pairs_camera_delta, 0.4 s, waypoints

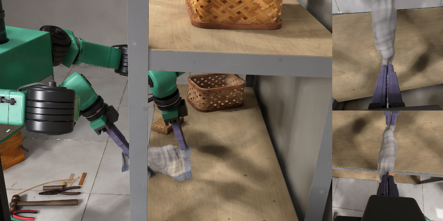R -109 106 1204, 52 72 46, -3 55 -83, 2. L 46 94 1195, 28 81 52, 2 -55 84, 2. Camera 1312, 3 -90 -44

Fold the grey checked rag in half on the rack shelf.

R: position x=-13 y=-2 z=+0 rotation rx=+0.1 ry=-0.1 rz=+0.1 grip=+1 | L: position x=-11 y=-1 z=+0 grip=+1
